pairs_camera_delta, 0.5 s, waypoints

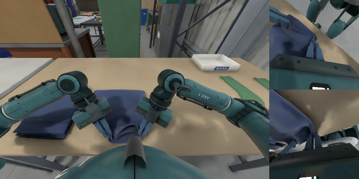R 30 156 345, -36 87 32, 86 45 -24, 6. L -103 159 346, 37 87 33, -85 46 -26, 6. Base. Head 0 43. Camera 379, 0 -73 -68

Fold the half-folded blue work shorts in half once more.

R: position x=+9 y=+2 z=+1 rotation rx=+0.0 ry=+0.2 rz=-0.8 grip=+17 | L: position x=-10 y=+2 z=+1 rotation rx=+0.0 ry=-0.6 rz=+1.0 grip=+16 | base forward=+1 left=+0 turn_left=+0.0 | head pan=-0.1 tilt=+0.0
